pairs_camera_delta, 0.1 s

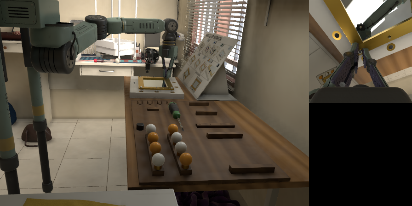R 65 -151 1379, -4 94 33, -91 -17 37, 9. Base. Camera 366, 5 -94 -33

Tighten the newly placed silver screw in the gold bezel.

position x=-1 y=+0 z=+0 rotation rx=+0.1 ry=-2.4 rz=-0.8 grip=-9 | base forward=+0 left=+0 turn_left=+0.0
